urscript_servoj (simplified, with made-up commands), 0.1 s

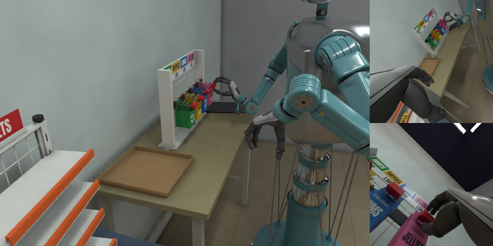R joints 12 56 -64 84 -98 -100 147, 419 -417 204, 96 -26 6, -6 2 100, 30, tips 15 24 124, 24 70 125, 6 70 125. L joints -21 45 53 129 91 -98 -35, 273 411 273, 0 0 -100, -71 71 0, 70, tips 15 -4 125, 24 -89 126, 7 -90 126. Torso joints 375. Base. Camera 410 1203 703, 10 -91 -40, -99 -10 -4
right: servoj([0.2107, 0.9704, -1.1243, 1.4657, -1.7043, -1.7453, 2.5571])
right: rq_move(174)
right: set_thumb([0.015, 0.024, 0.124])
right: set_index([0.024, 0.070, 0.125])
right: set_middle([0.006, 0.070, 0.125])
left: servoj([-0.3611, 0.7874, 0.9291, 2.2462, 1.5798, -1.7107, -0.6084])
left: rq_move(70)
left: set_thumb([0.015, -0.004, 0.125])
left: set_index([0.024, -0.089, 0.126])
left: set_middle([0.007, -0.090, 0.126])
set_torso([0.375])
set_base([0.000, 0.000, 0.0000])

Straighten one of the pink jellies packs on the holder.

right: servoj([0.1725, 1.0122, -1.1644, 1.5513, -1.7117, -1.8112, 2.5079])
right: rq_move(114)
right: set_thumb([0.015, 0.012, 0.124])
right: set_index([0.024, 0.081, 0.125])
right: set_middle([0.006, 0.081, 0.125])
left: servoj([-0.3607, 0.7883, 0.9317, 2.2472, 1.5820, -1.7121, -0.6068])
left: rq_move(69)
left: set_thumb([0.015, -0.005, 0.125])
set_base([0.000, 0.000, 0.0002])
